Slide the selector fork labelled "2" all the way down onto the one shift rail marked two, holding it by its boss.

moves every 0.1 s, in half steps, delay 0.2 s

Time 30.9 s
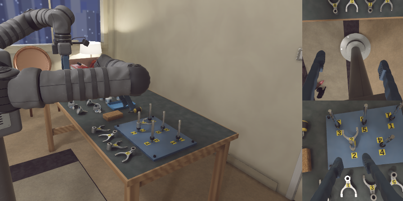C521 R483613519540586531562500421046e494550424 L418575487500600500541500409124e362516549

done
